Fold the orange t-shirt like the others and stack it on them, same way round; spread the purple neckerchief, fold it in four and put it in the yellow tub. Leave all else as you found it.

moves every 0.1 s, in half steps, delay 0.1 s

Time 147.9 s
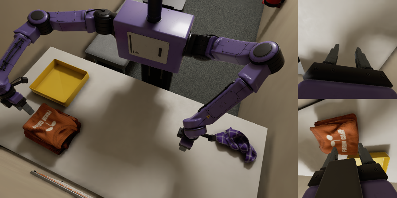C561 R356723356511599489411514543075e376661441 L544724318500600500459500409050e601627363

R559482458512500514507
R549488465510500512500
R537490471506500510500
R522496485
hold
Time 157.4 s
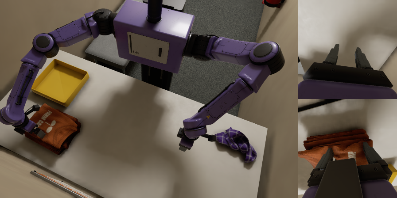C561 R356751340500600500409500542094e385672415 L544724318500600500459500409050e601627363

R500484500
R500462500
R502438502
R518420513
R533412525e476458551
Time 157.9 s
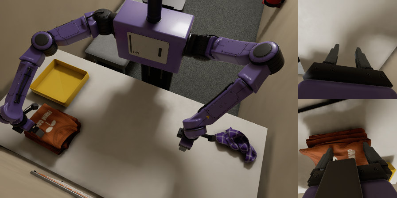C561 R356743340500600500409500542094e383666419 L544724318500600501459501409050e601627363

R545420533e474468555
R547432535
R547444535
R547450533
R547452533
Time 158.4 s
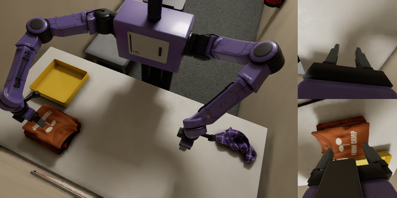C561 R367726348500600499409500542094e378659432 L544724318500600501459501409050e600626362

R545456531
R531472523
hold
R504498502
hold
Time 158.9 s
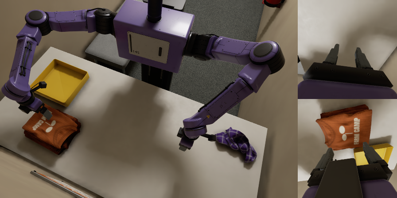C561 R374719353500600500409500542094e377657437 L544724318500600500459500409050e601626362

hold
R526502501500504500460 L490500496500510500512
R550504499500506500460 L480500491500520500500
R570506498500508500464 L472502487500528500500
R576506498500508500500e502500492 L470502487500530500500
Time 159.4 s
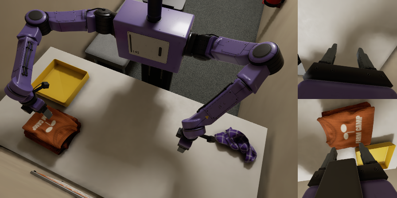C561 R380720353500600500411500545050e377656436 L542724317500600501452501412062e598627360

R582506498500510500500 L468502485500532500500
R584506501500510500500 L468502485500532502500
R588506499500510500500 L466502485500534502500
R592508499500510498500 L464502485500536500500
R598508499500512498500e511492468 L462502483498538500500
